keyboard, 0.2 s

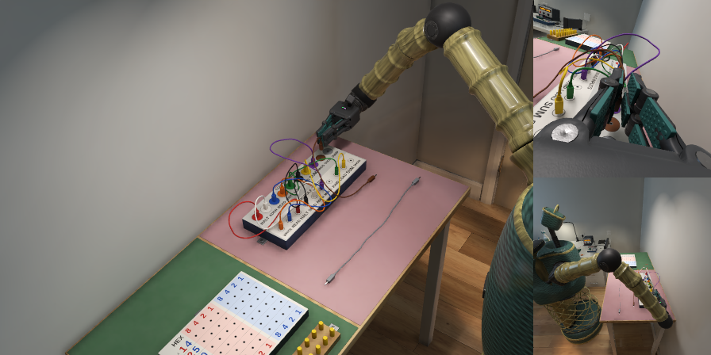R 78 1153 1531, -63 10 -77, -78 -1 63, 10. Base. Camera 1270, -6 65 76, 100 9 0

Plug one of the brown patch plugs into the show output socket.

> a3 f10 x10
